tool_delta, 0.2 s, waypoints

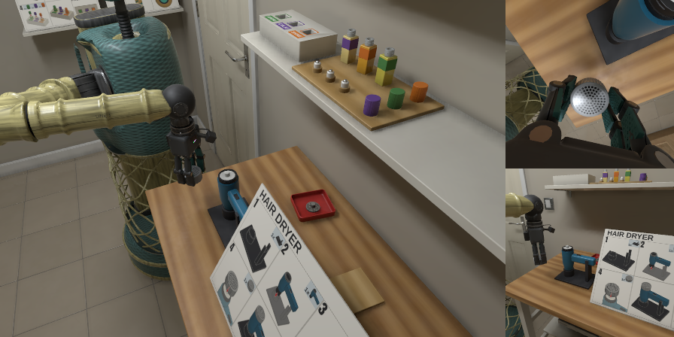R -204 666 794, 0 100 0, -33 0 -95, 55. Camera 1643, -2 64 77, 100 4 0

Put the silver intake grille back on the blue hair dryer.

R521504452500501492490
